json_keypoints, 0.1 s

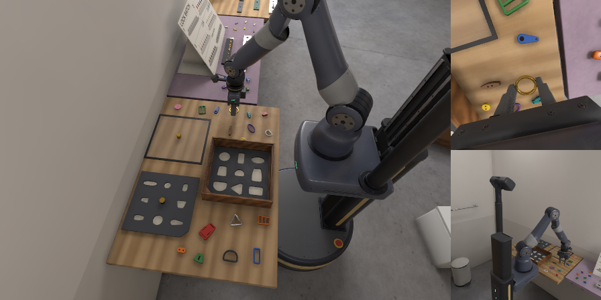R 429 -177 51, 0 0 -100, 1 -100 0, 41. Base. Camera 382 596 871, 6 -56 -83, -99 -12 1
{"arm": {"points": [429.3, -177.2, 170.8, 428.5, -146.3, 50.9, 429.4, -206.9, 50.6]}, "base": [0.0, 0.0, 0.000]}

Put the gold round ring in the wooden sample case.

{"arm": {"points": [431.4, -133.6, 200.5, 429.1, -105.6, 80.6, 432.8, -160.4, 80.4]}, "base": [0.1, 0.1, 0.000]}
